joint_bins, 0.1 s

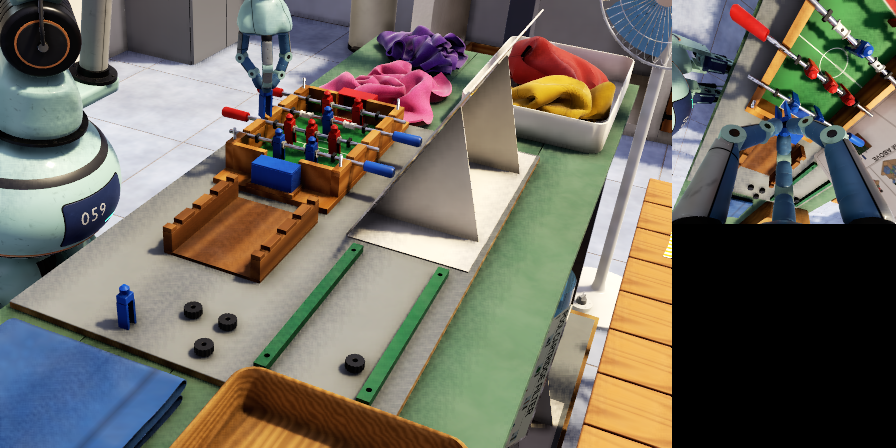R joints -48 2 128 -16 44 55, 237 244 181, 6 -3 -100, 100 7 6, 8, tips 0 -11 146, 10 6 146, -12 7 146. Torso joints 230. Base. Camera 885 -962 726, -32 79 -52, 91 41 6

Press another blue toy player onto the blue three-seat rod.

120 139 114 127 131 114 0 127 128 128 128 128 128 128 128 127 128 128 128 128
